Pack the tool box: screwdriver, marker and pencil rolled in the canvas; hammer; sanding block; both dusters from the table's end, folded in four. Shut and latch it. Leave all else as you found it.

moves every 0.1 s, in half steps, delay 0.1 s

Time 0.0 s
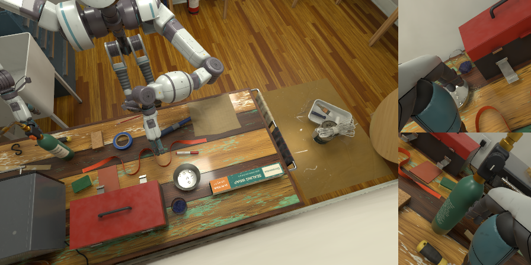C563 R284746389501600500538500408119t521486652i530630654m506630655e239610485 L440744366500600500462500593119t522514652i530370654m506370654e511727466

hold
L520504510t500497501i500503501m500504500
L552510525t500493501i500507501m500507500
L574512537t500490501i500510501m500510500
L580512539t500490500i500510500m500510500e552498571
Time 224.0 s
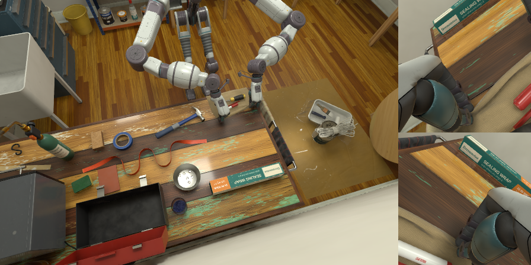C563 R532790428501600498541498409000t520548654i530561654m504559654e408722482 L580789452500600498477502597000t521453654i530436655m505441654e646730570

hold
Lm502510494
hold
R498502497 L500502497
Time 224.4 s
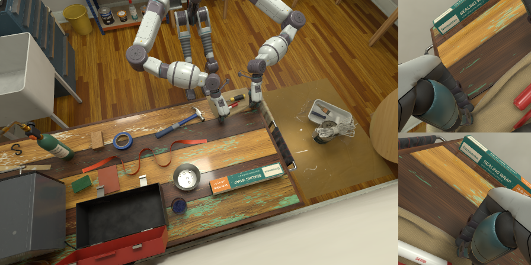C563 R532790428501600498541498409000t520548654i530561654m504559654e408722482 L580789452500600498477502597000t522453654i530436655m509440655e646730570

R498492497 L500492493
R499486498e499486496 L501486489
R499488498 L502488486
R499492498 L502494486
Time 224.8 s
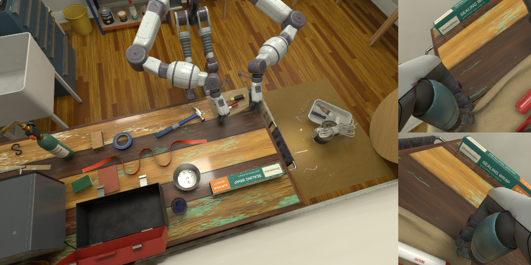C563 R532788428500600498541498409000t520548654i530561654m504559654e408721482 L581787450501600499477502597000t523453655i531436655m510440655e645729569

R500494497 L501494484
R499496496 L501494484
R498496497 L501494484
R499496498 L501496484
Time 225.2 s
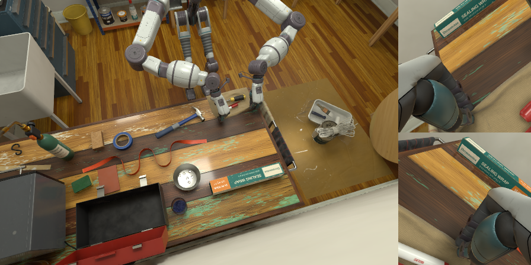C563 R531787428500600498541498409000t520548654i530561654m504559654e408720482 L581786447500600499477502597000t524453655i531436655m510440655e644729567

R499494498 L501494484
L501496489
L501498494
hold
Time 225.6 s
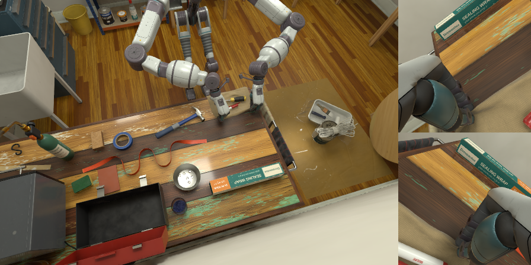C563 R531786427501600498541498409000t520548654i530561654m504559654e408720482 L581785444500600499477501597000t524453655i531436655m510440655e643729565

hold
hold
hold
R500498500 L498500501
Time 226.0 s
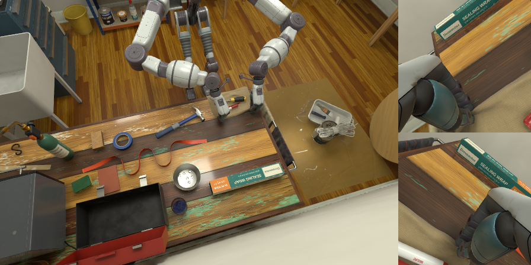C563 R531786427500600498541498409000t520548654i530561654m504559654e408720482 L581785444501600498477502597000t524453655i531436655m510440655e643729565

R501496502
hold
R500500500
hold
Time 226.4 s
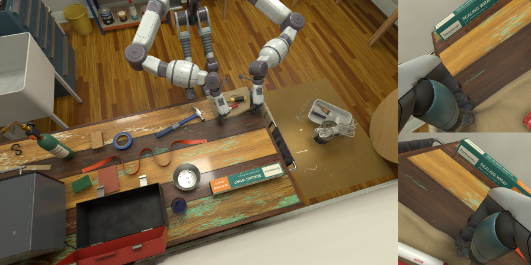C563 R531786427500600498541498409000t520548654i530561654m504559654e408720482 L581785444501600498477502597000t524453655i530436655m510440655e643729565

L500500500
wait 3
R497490512493500498500 L497486512493500498500
R493482523486500495500 L494474522488500497500e517494525
R492478529484500495500 L493470528485500497500e518492527
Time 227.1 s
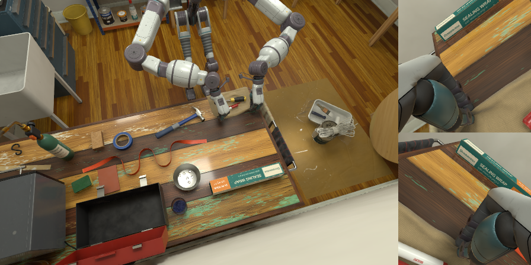C563 R531784429502600495541495409000t520548654i530561654m504559654e405720483 L580783445501600495477505597000t524453655i530436655m510440655e645728568

R492478529485500497500 L491472527484500495500
R492486529485500497500 L489480529484500495500
R492492529484502495500 L492486529484500495500
R490494530484502495500e480510513 L492488532484500495500
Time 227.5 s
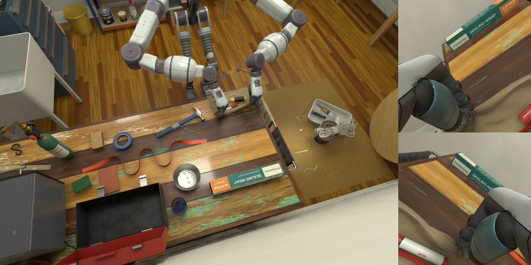C563 R529780435505598483541482410000t520548654i530560654m504559653e400722485 L579778451505598483477518596000t524453655i530436655m510440655e648729574

R490492530482502493500e480508513 L490488533484500495500
R492492532482502493500 L487488533484500495500
R492496532484502495500 L490492533482500493500
R492500532482500496500 L490498533481500495500
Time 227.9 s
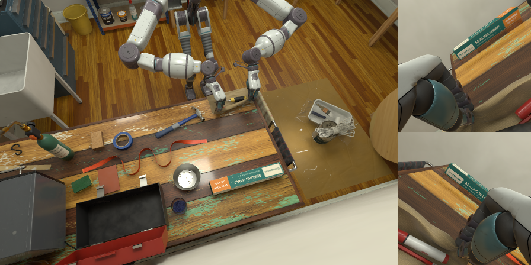C563 R527778441509595470538469413000t520548654i530560654m504559653e396725488 L576775458509595470478531592000t524453655i530436655m510440655e650731581

R490504536481500495500 L488506534481500495500
R489506539480502493500 L488508534480500493500e503518530
R489506539480502493500e487526515 L488508534480500493500
R488506537478502494500e487524515 L488510534480500493500
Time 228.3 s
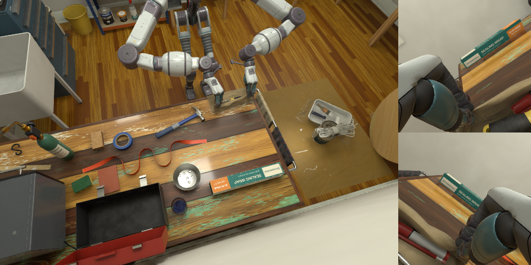C563 R525778448513589456536455418000t520548654i530560654m504559653e392731492 L574775465513589456480546587000t524453655i530436655m510440655e651735588

R490506536478502494500 L490510533480500493500
R491512534480500493500 L492514529480500493500
R490518530480500493500 L491522524481500495500
R492522529480502493500 L493524520481500495500
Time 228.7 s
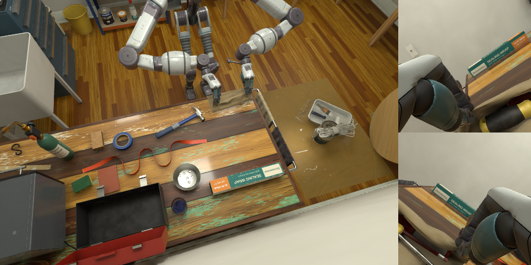C563 R523779455517580443532440426000t520548654i530560654m504559653e390737497 L573777471517580443482560578000t524453655i530436655m510440655e650741595

R492522529480502493500e501532517 L493524520480500493500
R492520529480502493500e499528516 L494524522478500494500
R492518526481502495500 L493524520481500495500
R496514518488500497500 L495516514489500496500
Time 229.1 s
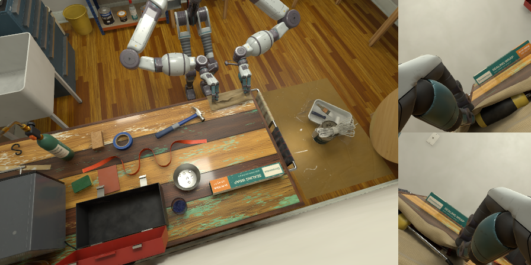C563 R521783461520570431528428436000t520548654i530560654m504559653e389744500 L571781475520570431485572568000t524453655i530436655m510440655e648747601

L498506504496500498500
hold
hold
hold
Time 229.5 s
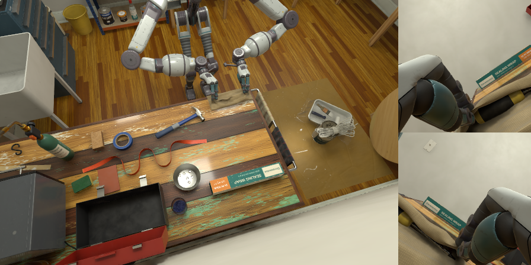C563 R521784462521567429527426439000t520548654i530560654m504559653e389745501 L571783476521567429486574566000t524453655i530436655m510440655e648748601

hold
hold
hold
hold
hold
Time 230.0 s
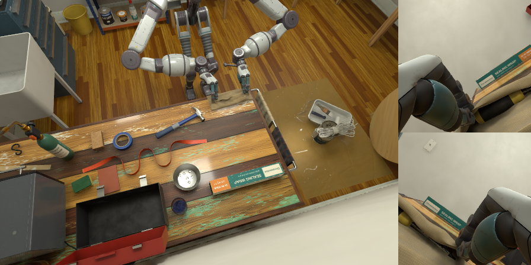C563 R521784462521567429527426439000t520548654i530560654m504559653e389745501 L571783476521567429486574566000t524453655i530436655m510440655e648748601

hold
R498506504499500498500 L498506504497500500500
R497510510496500498500 L497512510496500498500
R495514514 L497514510496500498500e498504504
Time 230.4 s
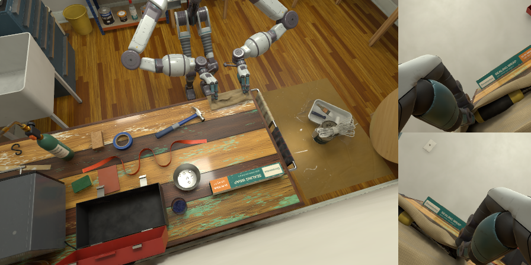C563 R521785463522566428527425440000t520548654i530560654m504559653e389746502 L571784477521566428486575565000t524453655i530436655m510440655e648749602

R497512512497500500500t506537483i499477489m503491495 L497512510494500499500m497511493e498502501
R498506507497500500500t505527489i499486494m502497497 Lt501471488i499514494m496505496e500504503
R498498501t503506496i500504499m501509499 L500500503t499492495i499497499m496494499
R499494498t502491499i501516500m500514500 Lt498507499i499490499m497485501
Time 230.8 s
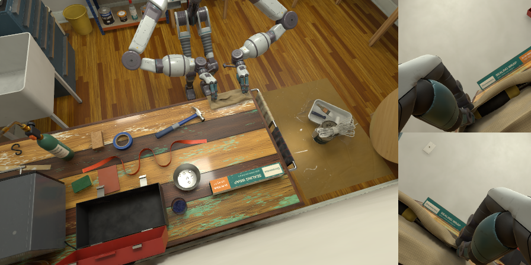C563 R520786465522564427527424441000t520549653i529562655m506563653e389747503 L570785478521564426486577563000t523452654i531434655m507439653e648749603

Rt502488500i501517500m500517501 L500498500t498511499i499486499m499484500
Rt501487501i500515500 Lt499513501i500487500m499487501
Rt500495501i500505501m500505501 Lt499506500i500494500m499494500
Lt500501500i500500501m500498500
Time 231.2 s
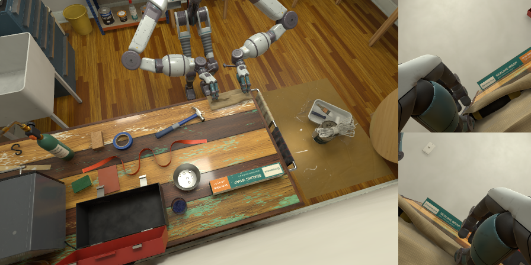C563 R520786465522564427527424441022t522537653i530580654m506579654e389747503 L570785478521564426486577563022t521463653i530420654m506421654e648749603

Rt500501500i500498500 Li500502500
Rm500499500
hold
R501500502t500498500i500502500m500502500 L498500501t500502500i500497500m500498500
R497498510t500495500i500505500m500505500 L497498510t500505500i500495500m500495500
R495498519 L495498519
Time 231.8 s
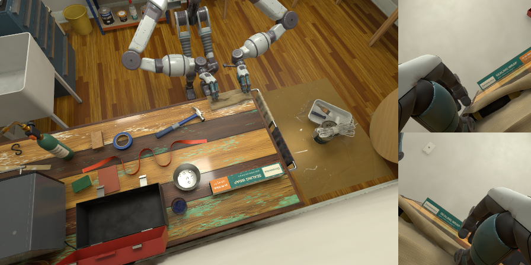C563 R520786465522564427527424441022t522536653i530579655m506580655e389747503 L570785478521564426486577563023t521464653i530420654m506420654e648749603

R494496522 L493498523
R493496520t500499500e500500503 L490498523i500499500
R493496520e498498501 L491496522
R493498523t500498500i500502500m500501500e498502504 L491498524t500502500i500498500m500498500
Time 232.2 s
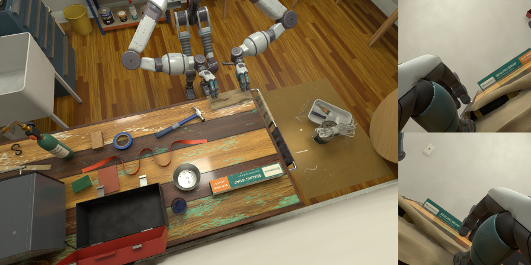C563 R519785470522564427527424441030t521533653i530583655m506583655e388747504 L568784483521564426487577563030t521467653i530417654m506416654e648749606

R492502532497500500500t500495500i500505500m500505500e497510510 L487502533496500498500t500505500i500494500m500495500
R489502541493502498500t500493500i500507500m500507500e497518515 L482504542493500498500t500507500i500493500m500493500
R486504548492502496500m500506500e498520517 L481504547493500498500
R485504547492502496500t500497500i500503500e497520515 L481506547493500498500
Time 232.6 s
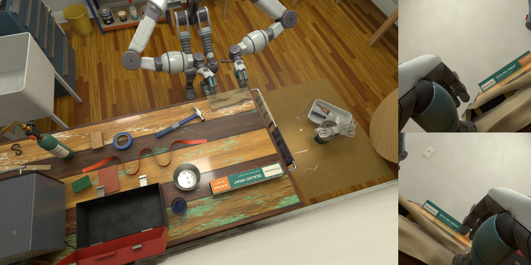C563 R517785477522562425525422443041t521527653i530589655m506589655e387750507 L565785491522562424487579560042t521473653i530411654m506410654e647751610

R487506545493500498500e495520516 L481506545493500498500
R489504541495500496500e496520518 L483506543493500498500
R492502526e500512510 L489502526
hold
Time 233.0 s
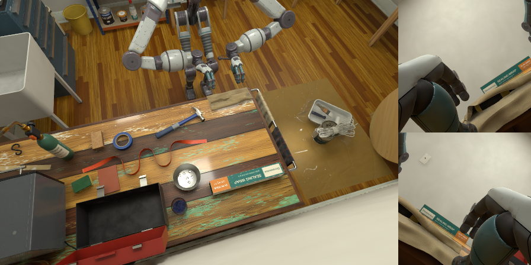C563 R514786487523558422523419447045t521526653i530591655m506591655e386754510 L562785501523557421489582556045t521474653i530410655m506409654e646754614

R502500499498500501500
R500500497
L500500500
R499502498t500498500i500501500m500501500 L498502501t500502500i500498500m500498500
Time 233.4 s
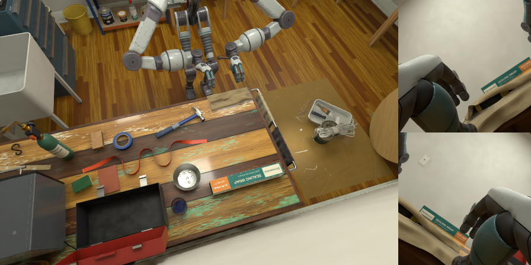C563 R514786487523557421523418447045t521526653i530591655m506591655e386754510 L561786501523557421489582556045t521474653i530410655m506409654e646754613

R501510494t500495500i500505500m500505500 L496514495t500506500i500494500m500495500
R503520490t500494500i500505500m500505500 L494526489t500508500i500493500m500493500
R503526490i500504500 L492530486t500506500e489514486
R503526490 L492530486
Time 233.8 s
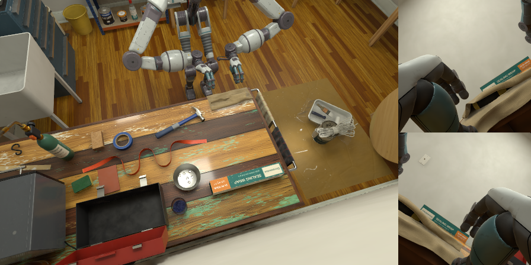C563 R514789485523557421523418447054t521521653i530595655m506595655e387755510 L561789499523557421489582556057t521481653i530403655m506403654e644756612

R503522488 L496526485i500499500
R505520486 L502522486
R505520486 L503522485
R505520484e508500494 L502520486
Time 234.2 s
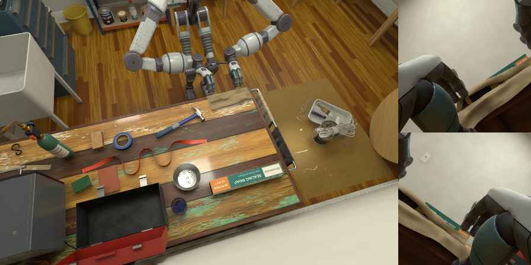C563 R515793483523557421523418447056t521520653i530596655m506596655e388756510 L560795496523557421489582556060t521482653i530402654m506402654e642758610

R505512481e508496491 L504512482
R505504481e505494494 L506504478
R505500481e504494495 L506500478
R505500481e505496494 L507500480
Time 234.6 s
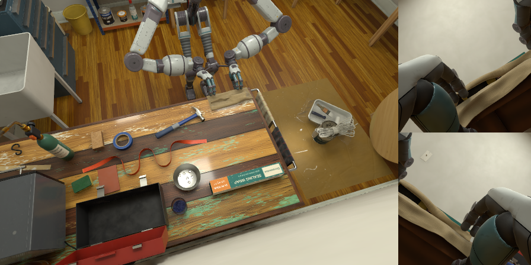C563 R516796478523557421523418447056t521520653i530596655m506596655e389755509 L561797492523557421489582556060t521483653i530402654m506402654e642759608

R507500480 L507498480
R507498482 L507498480
R504498489 L503500488
hold
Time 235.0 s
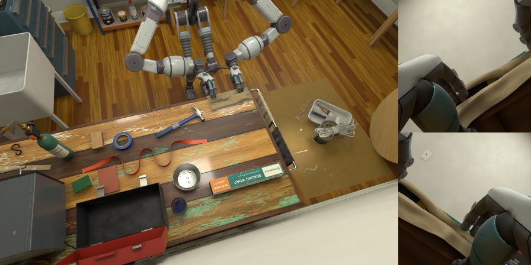C563 R517796475523557421523418447056t521520653i530596655m506596655e389754508 L562797487523557421489582556060t521483653i530402654m506402654e642759606

L500500500
hold
Rt500503500i500498500m500498500 Lt500498500i500502500m500501500
R499496498t500502500i500499500m500499500 L500494500t500495500i500505500m500505500
R498492501t501510499i500494499m500497499 L500490503e504492495
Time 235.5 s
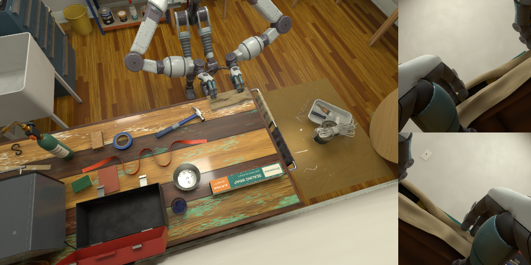C563 R517795474523557421523418447054t521521653i530595655m506595655e389754508 L562797487523557421489582556059t521482653i530403655m506402654e642759606

R498490501t500501500i500499500m500498500 L500488503i500502500m500501500
R500490500t500502500i500498500 L501486502t501488499i500507499m500503500
R500490500t501512498i500492499m500495499 L502486503t500499500i500503500
R500490503t500502500i500498500m500498500 L502488503t500498500i500504500m500504500
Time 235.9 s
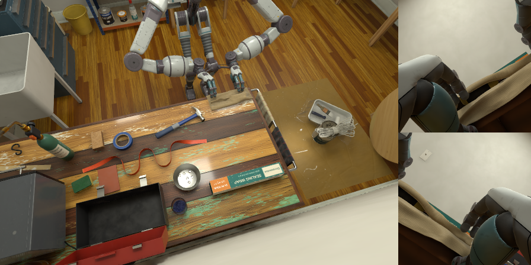C563 R517793474523557421523418447047t522525653i530592654m506593654e389754508 L562794488523557421489582556044t522473653i530410654m506407654e643757606

R498490504t500501500i500499500m500499500 L502488503t500500501i500500501m499500500
R500490503t500508498i500494499m500496499 L502488503t501488498i500507499m500503499
R500492503t500498501i500500501m500499501 L501490504t500501500i500501500m500501500
R500494503t499499501i500499501m500497501 L501492504t499500500i500503500m500504500
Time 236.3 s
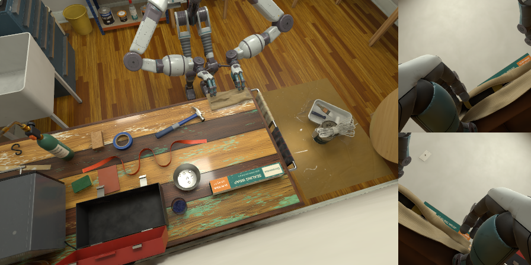C563 R517791475523557421523418447032t522534652i530585654m506588654e388753508 L563791488523557421489582556035t522468652i530414654m506410654e644756607

R498494504t499499502i500498501m500496501 L501492504t499499501i500502501m500503501
R498494504t500501500i500498499m500499499e501494494 L500494503t500497500i500503500m500504500
R498496501t501515497i500490498m500495498 L498496501t500497500m500504500
Rt500501500i500499500m500498500 Lt501489498i500509498m500504499
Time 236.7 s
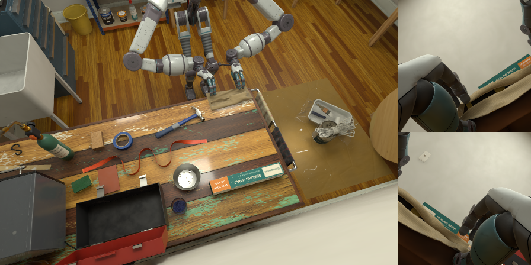C563 R517790476523557421523418447032t521532653i530584654m506586654e388752507 L563790489523557421489582556033t521468653i530416655m506414654e644756607

Rt500505499i500497500m500498500 Lt500501500i500501500m500501500
Rt499494501i500503501m500500501 Lt500498500i500502500m500501500
Rt500496501 Lt499504501i500496501m500500501
Lt500502501
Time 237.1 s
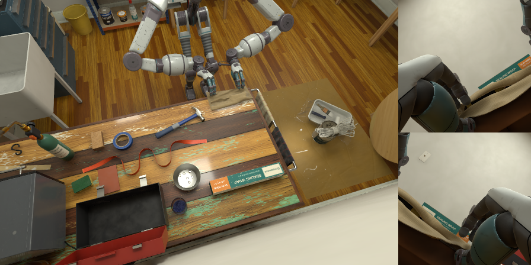C563 R517790476523557421523418447027t521536653i530582654m506584654e388752507 L563790489523557421489582556026t522465653i530420654m506417654e644756607

hold
Lt500501500
Li500499500
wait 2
Rt500502500i500499500m500498500 L501502502t500499500i500502500m500502500
R500502503t500505500i500495500m500495500 L500502503t500495500i500505500m500505500
